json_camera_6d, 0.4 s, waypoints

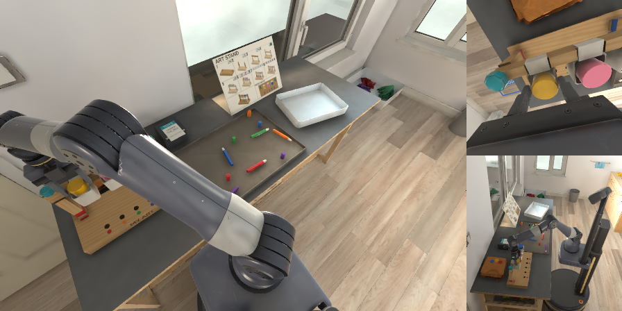R -484 93 623, 9 68 73, 78 -50 37, 57. Base. Camera 784, 0 -60 -80
{"arm": {"position": [-0.484, 0.093, 0.623], "rotation": [-0.622, -0.532, 0.574, 0.778, -0.504, 0.375], "gripper": 0.057}, "base": [0.000, 0.000, 0.000]}

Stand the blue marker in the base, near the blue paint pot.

{"arm": {"position": [-0.476, 0.054, 0.580], "rotation": [-0.618, -0.535, 0.576, 0.781, -0.502, 0.373], "gripper": 0.057}, "base": [0.000, 0.000, 0.000]}
